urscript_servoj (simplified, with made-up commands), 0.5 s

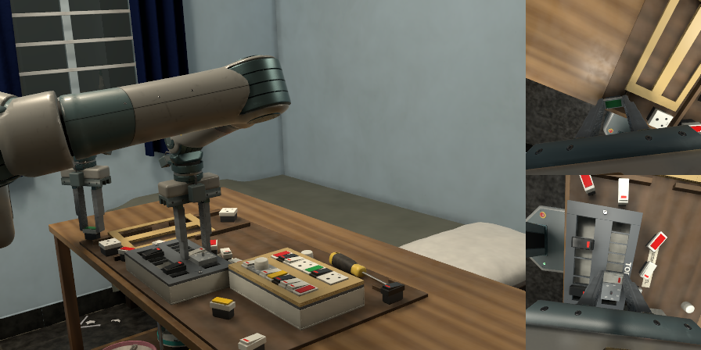R joints 98 18 -111 112 -90 69 4, 509 -20 69, 1 1 -100, 100 -1 1, 44. L joints 96 76 -113 132 -101 76 89, 411 393 50, 0 0 -100, 53 -85 0, 44. Torso joints 664. Base. Camera -80 -1215 544, 53 81 -23, 83 -56 -6
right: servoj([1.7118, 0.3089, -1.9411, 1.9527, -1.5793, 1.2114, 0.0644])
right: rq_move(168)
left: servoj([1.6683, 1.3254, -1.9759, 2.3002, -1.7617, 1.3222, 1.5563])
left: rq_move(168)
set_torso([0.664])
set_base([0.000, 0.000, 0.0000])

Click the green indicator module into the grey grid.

right: servoj([1.7287, 0.3121, -1.9441, 1.9489, -1.5484, 1.2024, 0.0465])
right: rq_move(135)
left: servoj([1.8032, 1.1483, -1.9265, 2.3944, -1.6156, 1.4053, 1.3622])
left: rq_move(186)
set_base([0.000, 0.000, -0.0005])
